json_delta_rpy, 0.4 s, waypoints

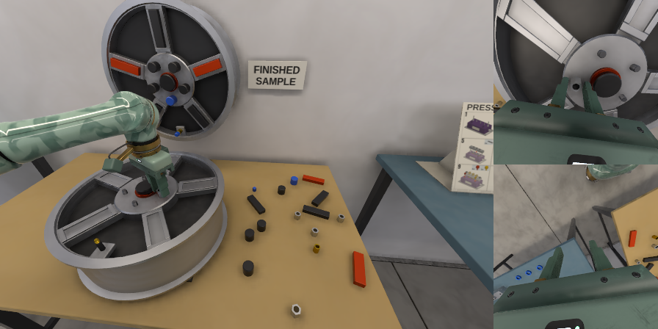R 391 -421 282, 1 0 -100, 0 100 0, 50. L 463 389 186, 0 0 -100, 21 98 0, 28. Base. Head 21 34. Camera 193 32 527, 77 30 -56, 37 -93 0

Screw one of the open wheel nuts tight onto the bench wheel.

{"right": {"position": {"x": 0.1, "y": -0.2, "z": -0.1}}, "left": {"position": {"x": 0.1, "y": 0.0, "z": -0.3}, "rotation": {"roll": -0.1, "pitch": -0.2, "yaw": 49.0}}, "base": {"forward": 0.0, "left": 0.1, "turn_left": 0.0}, "head": {"pan": 0.1, "tilt": 0.1}}
